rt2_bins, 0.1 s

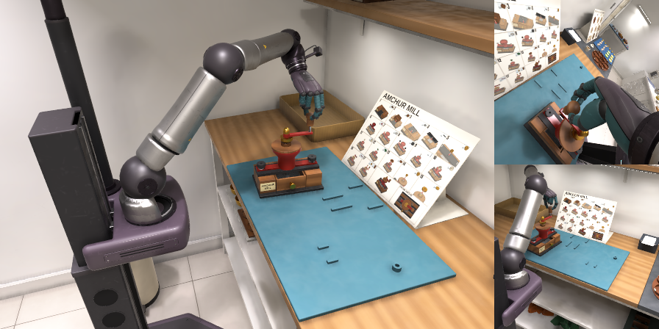R 599 157 263, -4 -2 -100, 23 -97 1, 24, tips 14 27 124, 24 66 125, 6 66 125, -10 43 56, -22 42 51. Base. Camera 113 -862 748, 22 83 -51, 96 -28 -5

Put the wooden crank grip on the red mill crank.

0 128 128 127 128 128 128 229 128 128 128 128 128 128 128 128 128 128 128 128 128 128 128 128 128 128
